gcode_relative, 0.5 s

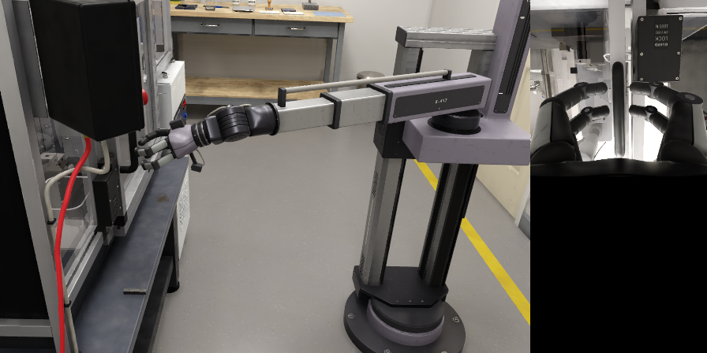R 397 -919 314, 0 -94 -35, 100 0 0, 27, tips 18 -21 130, 18 22 129, -18 22 129, -18 -21 129. Camera 1475 -646 805, -89 3 -45, 2 100 4

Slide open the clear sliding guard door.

G91 G1 X0.1 Y-21.0 Z13.6 A-3.1 B-0.3 C0.0 S14.9
M100 (thumb) 0.0 3.2 2.5
M100 (index) 0.0 -2.4 2.6
M100 (middle) 0.0 -2.4 2.6
M100 (ring) 0.0 -3.1 2.7
